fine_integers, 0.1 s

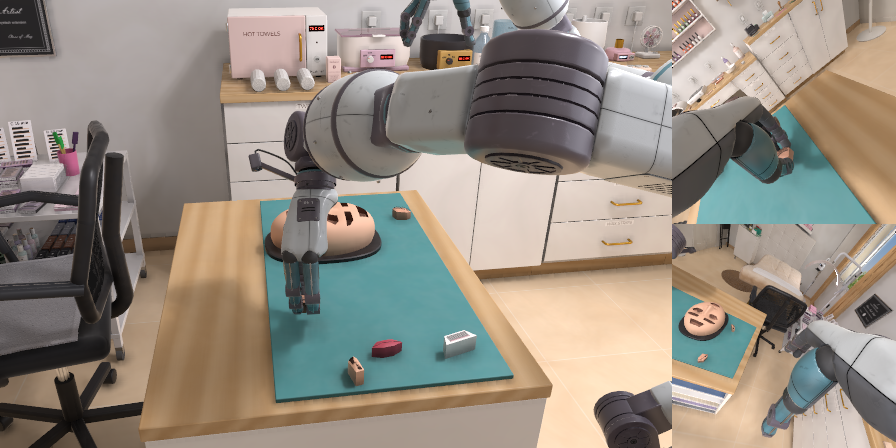R 516 -587 1158, 0 0 -100, 100 0 0, 119, tips 21 -14 152, 30 130 154, 6 130 155. L 796 35 858, -1 0 -100, 2 -100 0, 17, tips 21 -39 153, 30 -76 155, 5 -76 154. Base. Camera 733 819 1371, 1 -90 -44, -100 -1 0
51562,-58655,115765,22213,22216,-10,11900,2129,-1354,15192,2995,12955,15362,574,13023,15453,79568,3498,85789,-31392,-375,90,1693,2147,-3874,15252,2984,-7567,15473,529,-7647,15365,0,0,0

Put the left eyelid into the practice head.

51529,-58708,115747,22210,22217,2,11900,2125,-1353,15192,2996,12954,15362,572,13023,15453,78771,-1658,88389,-31113,4132,84,235,2229,-4972,14938,2960,-6676,15226,551,-7310,15244,-3,11,-3
